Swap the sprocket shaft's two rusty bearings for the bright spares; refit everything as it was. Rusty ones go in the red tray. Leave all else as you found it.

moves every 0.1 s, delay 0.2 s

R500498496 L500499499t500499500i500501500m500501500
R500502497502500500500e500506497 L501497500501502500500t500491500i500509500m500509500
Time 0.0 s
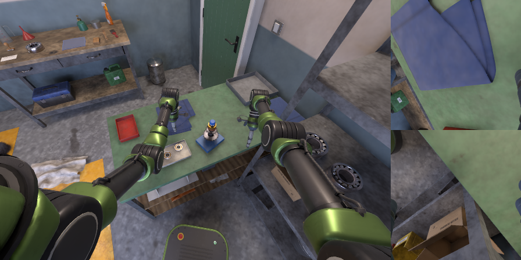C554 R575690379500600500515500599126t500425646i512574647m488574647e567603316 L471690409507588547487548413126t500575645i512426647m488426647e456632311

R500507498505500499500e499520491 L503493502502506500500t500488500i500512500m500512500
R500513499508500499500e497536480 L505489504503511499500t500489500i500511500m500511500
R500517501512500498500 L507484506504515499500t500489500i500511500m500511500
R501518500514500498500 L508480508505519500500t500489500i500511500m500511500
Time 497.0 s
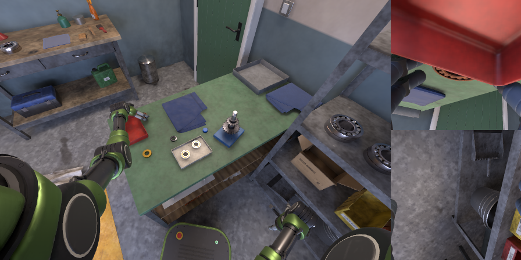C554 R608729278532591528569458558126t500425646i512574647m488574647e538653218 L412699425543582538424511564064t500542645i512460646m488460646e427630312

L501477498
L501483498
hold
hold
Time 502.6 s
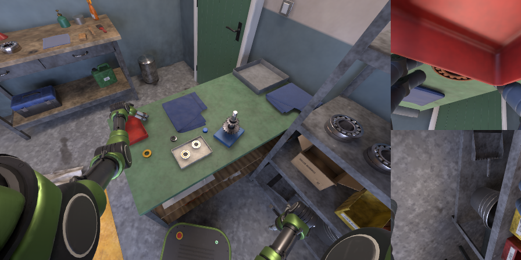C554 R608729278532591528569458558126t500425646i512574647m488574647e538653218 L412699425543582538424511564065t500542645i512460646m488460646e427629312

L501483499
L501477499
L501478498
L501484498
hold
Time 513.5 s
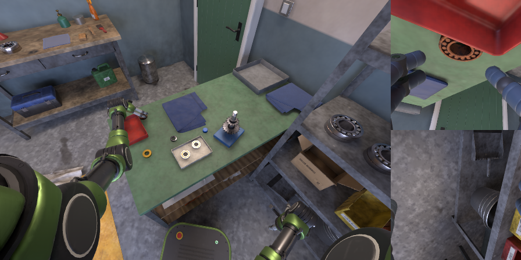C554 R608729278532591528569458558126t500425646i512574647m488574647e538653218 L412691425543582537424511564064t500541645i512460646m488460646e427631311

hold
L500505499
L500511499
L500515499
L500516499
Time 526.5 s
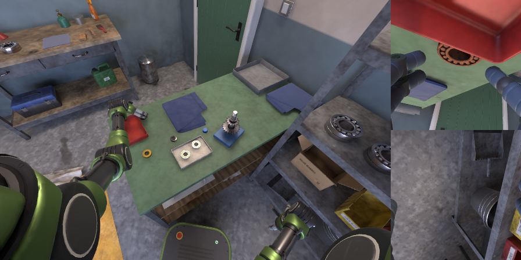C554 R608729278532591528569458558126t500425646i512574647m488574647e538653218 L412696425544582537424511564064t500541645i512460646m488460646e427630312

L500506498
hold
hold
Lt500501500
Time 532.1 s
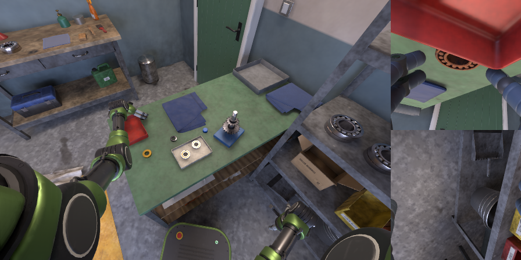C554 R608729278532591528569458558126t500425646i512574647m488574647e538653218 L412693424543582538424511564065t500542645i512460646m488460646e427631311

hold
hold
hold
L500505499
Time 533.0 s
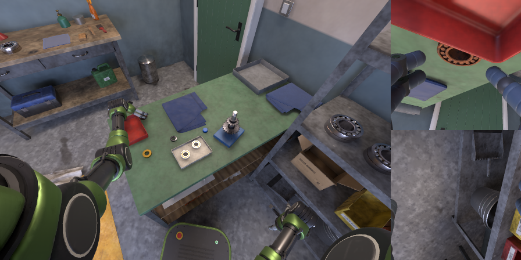C554 R608729278532591528569458558126t500425646i512574647m488574647e538653218 L412696425543582538424511564065t500542645i512460646m488460646e427630311

L500507499500500500500
hold
hold
hold
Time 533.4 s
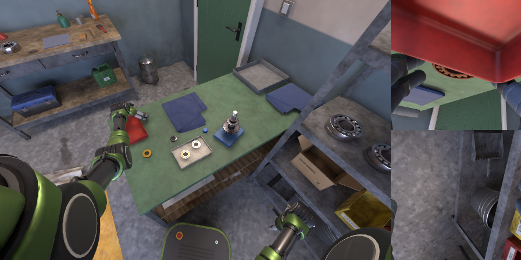C554 R608729278532591528569458558126t500425646i512574647m488574647e538653218 L412699425543582538424510564065t500542645i512460646m488460646e427630312

hold
L501491499
L501483499
L501477499
L501478498
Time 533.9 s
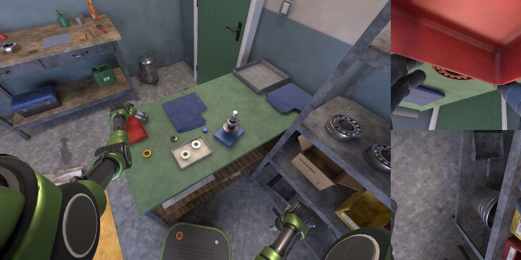C554 R608729278532591528569458558126t500425646i512574647m488574647e538653217 L412697425543582538424510564065t500542645i512460646m488460646e427630311

L500484498
L500490499
hold
hold
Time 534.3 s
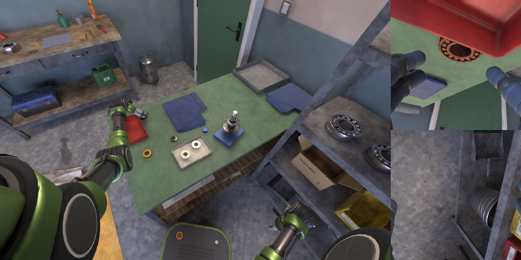C554 R608729278532591528569458558126t500425646i512574647m488574647e538653218 L412691425543582538424510564065t500542645i512460646m488460646e428632310

hold
L501505499
L501511499
L501516499
L500516499
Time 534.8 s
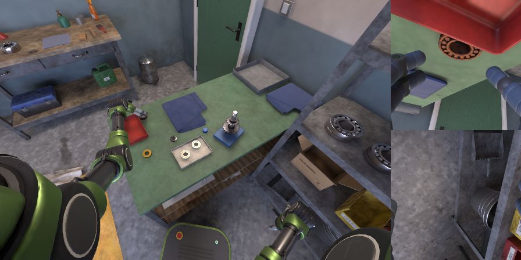C554 R608729278532591528569458558126t500425646i512574647m488574647e538653218 L412693425543582538424511564065t500542645i512460646m488460646e428631311

L500514499
L500511499
hold
hold
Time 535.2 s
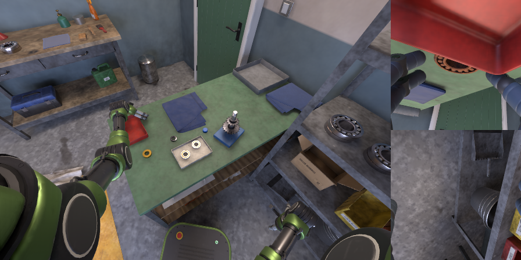C554 R608729278532591528569458558126t500425646i512574647m488574647e538653218 L412698425543582538424511564065t500542645i512460646m488460646e427630312

hold
hold
L501491499
L501484499
L501478499
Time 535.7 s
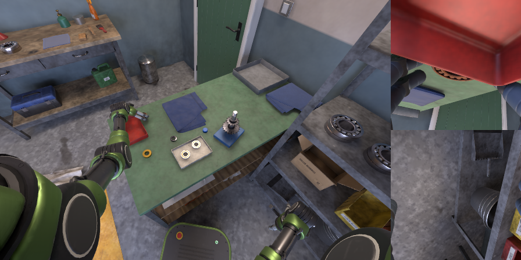C554 R608729278532591528569458558126t500425646i512574647m488574647e538653218 L412699425543582538424510564065t500542645i512460646m488460646e427630312

L500478498
L500484498
L500490499
hold
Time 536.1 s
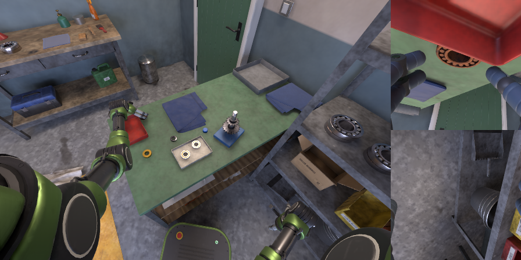C554 R608729278532591528569458558126t500425646i512574647m488574647e538653218 L412693425543582538424510564065t500542645i512460646m488460646e428631310

hold
hold
L501505499
L501511499
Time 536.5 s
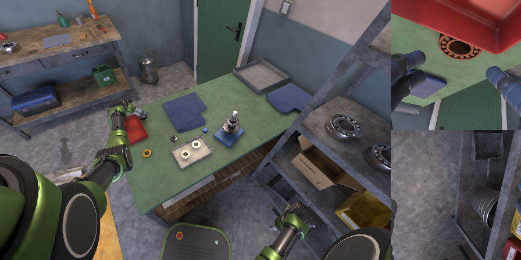C554 R608729278532591528569458558126t500425646i512574647m488574647e538653218 L412691425543582538424510564065t500542645i512460646m488460646e428631310

L501516499
L501516499
L500514499
L500511499
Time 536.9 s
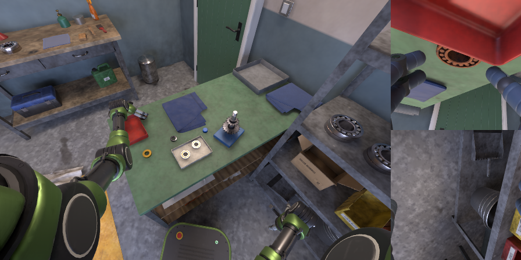C554 R608729278532591528569458558126t500425646i512574647m488574647e538653218 L412696425543582538424510564065t500542645i512460646m488460646e427630311

L500507499
hold
hold
hold
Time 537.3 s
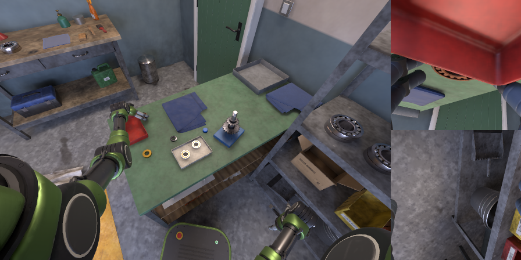C554 R608729278532591528569458558126t500425646i512574647m488574647e538653218 L412699425543582538424510564064t500542645i512460646m488460646e427630312

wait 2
L501491499
L501483499
L501477499
L501478498
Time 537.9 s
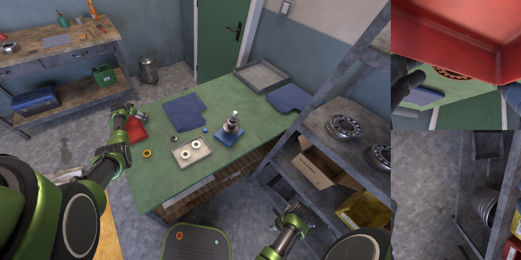C554 R608729278532591528569458558126t500425646i512574647m488574647e538653217 L412697425543582538424510564065t500542645i512460646m488460646e427630312

L500484498
L500490499
hold
hold
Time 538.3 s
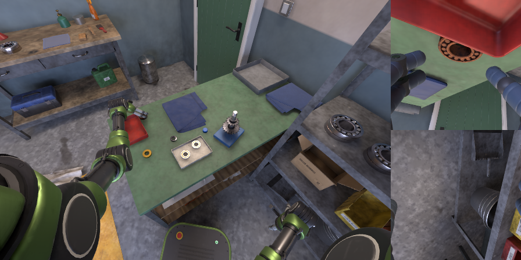C554 R608729278532591528569458558126t500425646i512574647m488574647e538653218 L412692425543582538424510564065t500542645i512460646m488460646e428631310

hold
L500505499
L500511499500501500500
L500515499
L500515499
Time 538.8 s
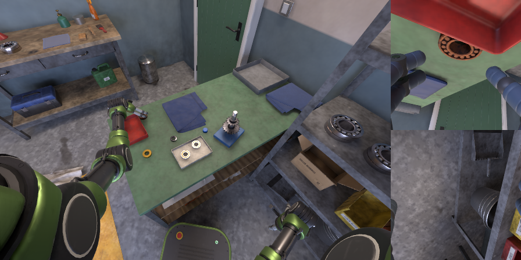C554 R608729278532591528569458558126t500425646i512574647m488574647e538653218 L412692425543582538424511564065t500542645i512460646m488460646e428631311

L501514499
L501511498
L501507499
hold
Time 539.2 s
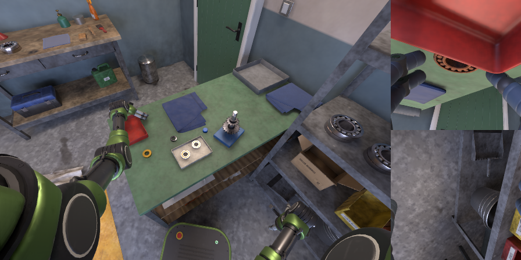C554 R608729278532591528569458558126t500425646i512574647m488574647e538653217 L412698425543582538424511564065t500542645i512460646m488460646e427630312

L500500499
hold
hold
hold
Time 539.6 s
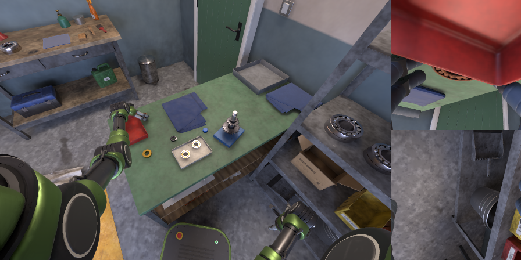C554 R608729278532591528569458558126t500425646i512574647m488574647e538653218 L412699425543582538424510564065t500542645i512460646m488460646e427629313

L500491499t500499500
L500483499
L500477499
L501478498t500500501
L501484498t500501500
hold
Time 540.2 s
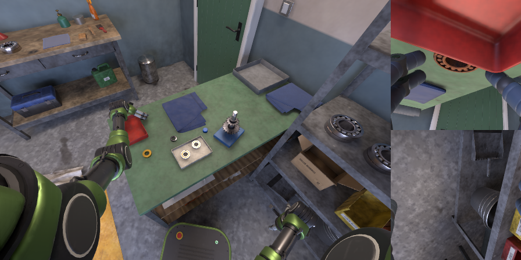C554 R608729278532591528569458558126t500425646i512574647m488574647e538653218 L412693425543582538424510564064t500541645i512460646m488460646e427631311

hold
hold
hold
L501504499
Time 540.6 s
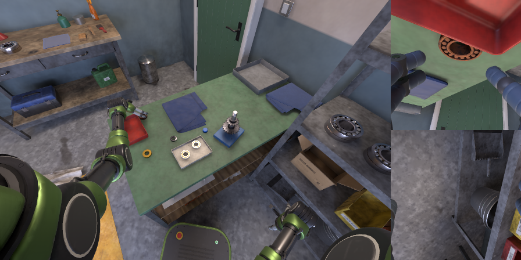C554 R608729278532591528569458558126t500425646i512574647m488574647e538653218 L412692425543582538424511564065t500542645i512460646m488460646e428631311

L501510499
L501515499
L500516499
L500514499
